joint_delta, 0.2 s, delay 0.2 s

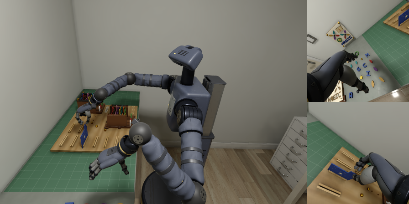R joints 89 13 -90 80 52 -75 72, 650 11 152, 4 0 -100, 100 0 4, 15, tips 15 32 125, 23 62 126, 6 62 125, -10 40 66, -21 39 59. L joints 6 62 35 121 70 -103 13, 407 455 246, 0 0 -100, -100 0 0, 96, tips 15 12 123, 21 -106 124, 4 -106 125, -13 -107 122, -28 -104 102. Torso joints 651. Base. Camera 306 902 784, -7 -88 -46, -100 4 7

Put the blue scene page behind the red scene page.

R491498479499491517509491t500505499i500498500m500499500r500501500l500501500 L499499501501499500499500 B500500500
